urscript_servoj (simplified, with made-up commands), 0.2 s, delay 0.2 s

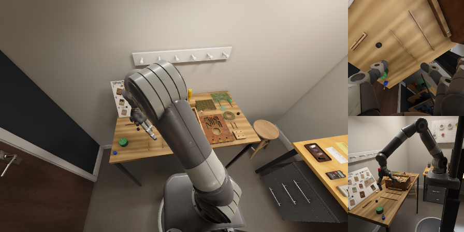R joints -47 31 -16 102 -4 61 138, 491 308 146, -7 -2 -100, -63 -78 6, 86, tips 0 -60 176, 30 125 157, 0 49 178, -30 125 157. Torso joints 858. Base. Head -5 50. Camera 16 149 822, 63 -6 -77, -9 -100 0
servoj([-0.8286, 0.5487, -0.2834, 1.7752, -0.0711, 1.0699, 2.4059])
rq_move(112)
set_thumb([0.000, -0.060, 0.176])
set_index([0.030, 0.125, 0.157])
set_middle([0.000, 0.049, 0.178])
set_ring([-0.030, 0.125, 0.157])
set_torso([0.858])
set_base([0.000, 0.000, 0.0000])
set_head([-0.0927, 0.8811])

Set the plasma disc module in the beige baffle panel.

servoj([-0.9296, 0.6901, -0.2047, 1.6099, -0.1180, 1.0559, 2.3393])
rq_move(175)
set_thumb([0.000, -0.047, 0.176])
set_index([0.030, 0.122, 0.160])
set_middle([0.000, 0.034, 0.175])
set_ring([-0.030, 0.123, 0.158])
set_base([0.000, 0.000, 0.0004])
set_head([-0.0943, 0.8807])
